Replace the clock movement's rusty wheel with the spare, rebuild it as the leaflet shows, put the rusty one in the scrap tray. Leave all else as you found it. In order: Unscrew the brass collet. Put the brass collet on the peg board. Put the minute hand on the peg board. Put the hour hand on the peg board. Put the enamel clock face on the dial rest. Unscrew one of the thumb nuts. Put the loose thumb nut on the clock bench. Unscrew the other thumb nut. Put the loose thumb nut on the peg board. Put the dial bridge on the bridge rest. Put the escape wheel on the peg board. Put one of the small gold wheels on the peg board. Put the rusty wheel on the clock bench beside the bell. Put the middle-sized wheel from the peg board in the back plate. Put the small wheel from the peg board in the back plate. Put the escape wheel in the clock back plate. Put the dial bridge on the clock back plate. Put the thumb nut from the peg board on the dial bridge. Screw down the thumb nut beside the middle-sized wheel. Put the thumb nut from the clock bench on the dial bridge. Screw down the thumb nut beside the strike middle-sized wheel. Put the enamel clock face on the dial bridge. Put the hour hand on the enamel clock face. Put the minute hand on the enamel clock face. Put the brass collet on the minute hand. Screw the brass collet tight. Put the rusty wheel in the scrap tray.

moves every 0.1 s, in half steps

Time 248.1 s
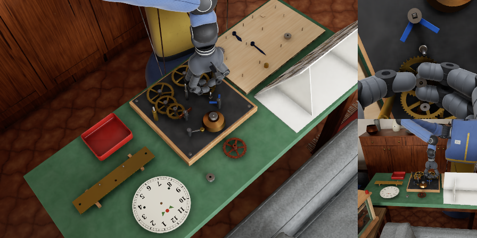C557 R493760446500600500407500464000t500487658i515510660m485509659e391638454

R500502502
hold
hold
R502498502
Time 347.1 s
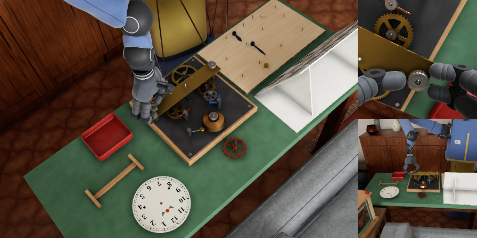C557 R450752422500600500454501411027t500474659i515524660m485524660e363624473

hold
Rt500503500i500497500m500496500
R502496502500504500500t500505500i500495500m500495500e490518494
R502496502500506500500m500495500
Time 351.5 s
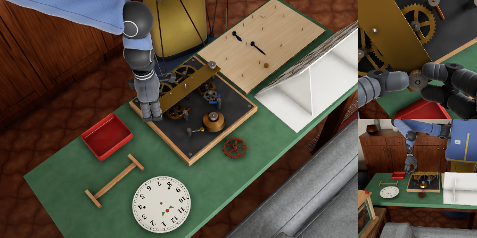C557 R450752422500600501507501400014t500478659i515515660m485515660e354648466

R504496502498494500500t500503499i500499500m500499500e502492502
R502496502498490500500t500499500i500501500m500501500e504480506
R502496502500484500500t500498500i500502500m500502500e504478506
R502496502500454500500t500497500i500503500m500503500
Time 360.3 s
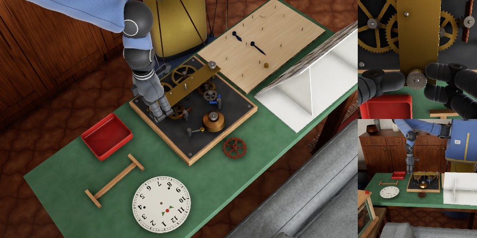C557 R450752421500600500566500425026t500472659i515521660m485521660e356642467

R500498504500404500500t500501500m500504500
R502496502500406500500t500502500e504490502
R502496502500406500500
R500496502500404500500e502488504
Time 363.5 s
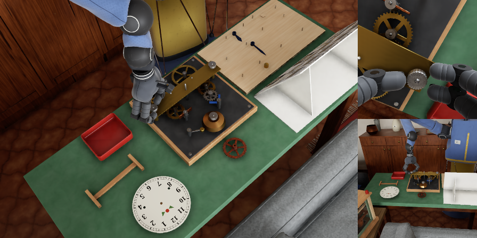C557 R450752422500600500455500411027t500474659i515524660m485524660e366619474

R500498502500506500500t500505500i500495500m500495500e486524491
Rt500505500e486526491
R502496502500504500500t500499500i500495500m500495500e488524491
R502498502500506500500i500495500m500495500e488526489
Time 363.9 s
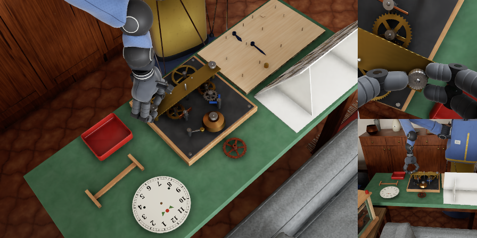C557 R450752422500600500452500412020t500476659i515519660m485519660e363623473

R502498502500506500500i500495500m500495500e488524489
R500498502500506500500i500495500m500495500e492516494
R502496502500512500500i500501500m500499500
R502496504500544500500t500503499i500499499m500499499
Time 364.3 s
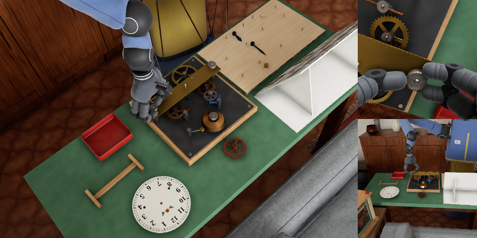C557 R450752421500600500443500418018t500475659i515516660m485516661e361626472

R502496504500578500500t500506498i500498498m500498498
R502498502500592500500t500507498i500496498m500496498e490520494
R500498502500594502500i500496498m500496498
R500496502498596502500t500506498i500495499m500495499
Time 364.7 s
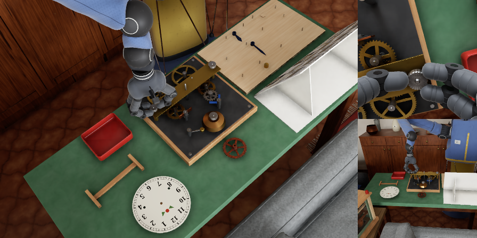C557 R450752422500600500403500474015t500478658i515515659m485515660e360630471

R502496502498596500500e492520494
R500496502500594500500m500495498
R500498502500594500500i500496498
R502498502500596500500e494518494
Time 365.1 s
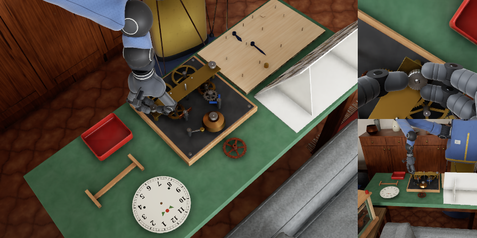C557 R450752422500600500411500546014t500478659i515514660m485515660e358634470

R502498502500596500500
R502498502500594500500e496514496
R502496502500594500500
R502496502500596502500
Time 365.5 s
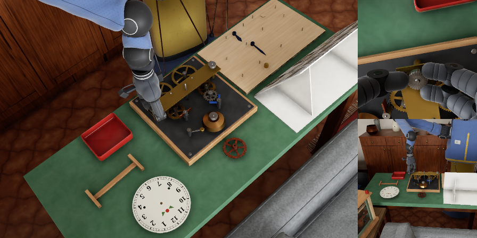C557 R450752421500600500465500594014t500478659i515515660m485515660e357637469

R500498502500596502500e496518494
R502498502500594500500
R502496504500594500500e494516496
R502496502500596500500
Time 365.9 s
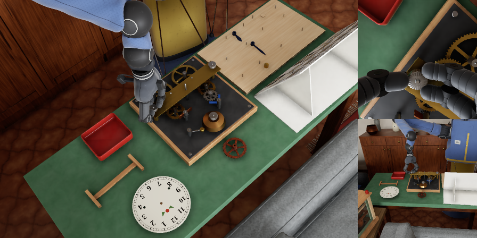C557 R450752421500600500528500596014t500478659i515515660m485515660e356640468

R502498502500596500500e498514494
R502498504500594500500
R502496502500594502500
R502498502500596502500e496514496
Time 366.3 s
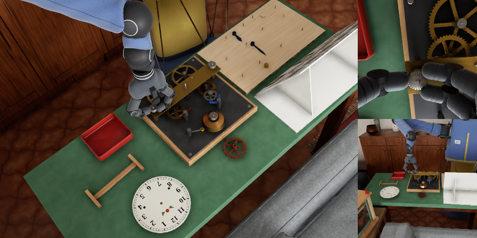C557 R450752421500600500589500545014t500478659i515515660m485515660e355643467

R502498502500596500500
R502496502500594500500e498514496
R502496502500594500500
R502496502500596500500e498514496
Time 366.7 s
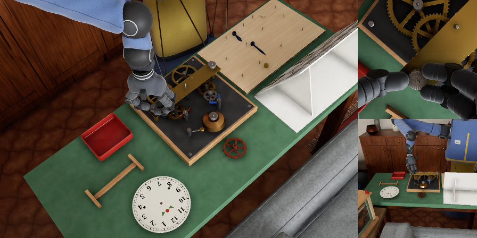C557 R450752422500600500596500473014t500478659i515515660m485515660e354645467

R502498502500596500500
R502496502500594502500e498512496
R502496502500594500500
R502496502498596500500e496512498
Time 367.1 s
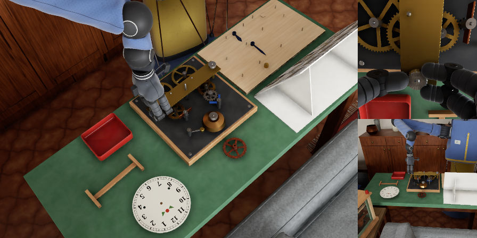C557 R450752422500600500561500421014t500478659i515514660m485515660e354647466

R502498502500596500500
R502498502500582500500
R502496502500546500500e500506498
hold
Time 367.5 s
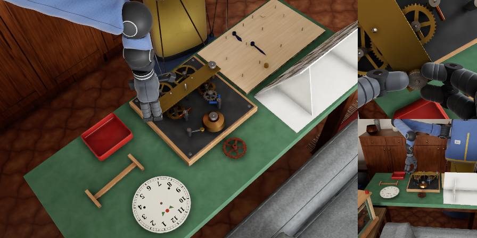C557 R450752422500600500509500400014t500478659i515514660m485515660e353649466

hold
Rm500497499e500496502
R502496502500494500500t500503499i500499500m500498500
R502496502500490500500t500499500i500501500m500501500e502486504
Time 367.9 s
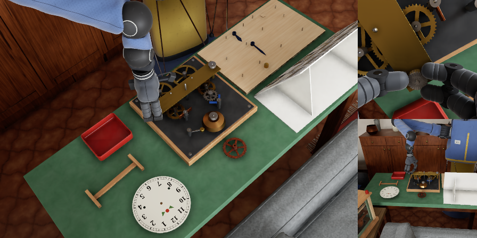C557 R450752422500600500511500401015t500477659i515515660m485515660e354648466

R500498502500484500500t500498500i500502500m500502500e506480504
R502496502500454500500t500497500i500503500m500503500
R500498502500422500500t500496500i500504500m500504500e504492502
R500498502500408500500t500495500i500508500m500508500
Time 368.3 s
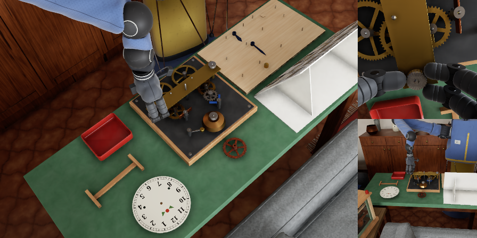C557 R450752421500600501551500414022t500473659i515518660m485518660e355643467

R500496504500406500500t500498500
R502496504500406500500t500501500m500505500e504490502
R502498504500404500500
R500496504500404500500t500502500e504490502
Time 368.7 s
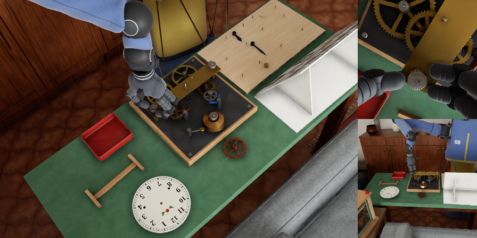C557 R450752422500600501592500462029t500473659i515524660m485524661e356641468

R500496502500406500500
R502496502498406500500e504490502
R502498502500406500500
R500496502500406500500
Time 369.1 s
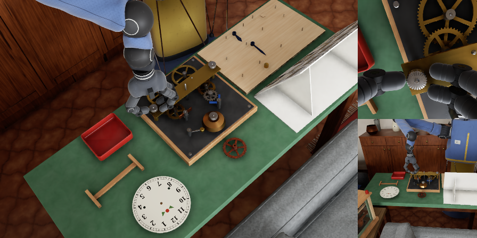C557 R450752422500600500594500533028t500474659i515524660m485525661e357638468

R500496502500410500500
R500496502500412500500
R502496502500412500500
R502498502500410500500e500494502
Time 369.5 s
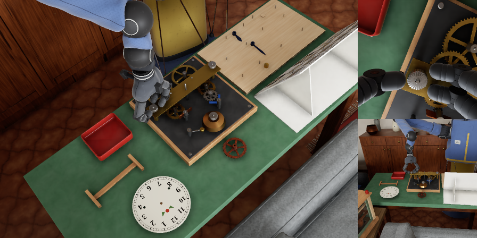C557 R450752421500600500551500586028t500474659i515524660m485525661e357637469

R502498502500406500500
R502496504500406500500e504490502
R500496504500406500500
R500496502500406500500e502488504
